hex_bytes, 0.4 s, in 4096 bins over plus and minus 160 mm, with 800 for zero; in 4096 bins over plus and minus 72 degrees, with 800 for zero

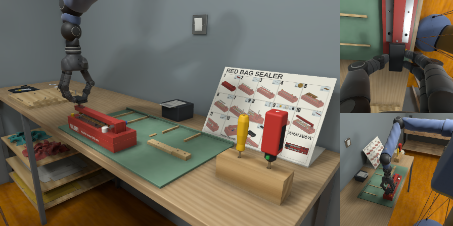R -388 258 1046, 0 100 -1, -70 -1 -72, 33, tips 0 -29 176, 15 27 178, -15 27 178. Camera 406, 0 30 95, 100 0 0

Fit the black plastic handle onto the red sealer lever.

8DD80084B7EF8147FFE0B800800800800800800800800800
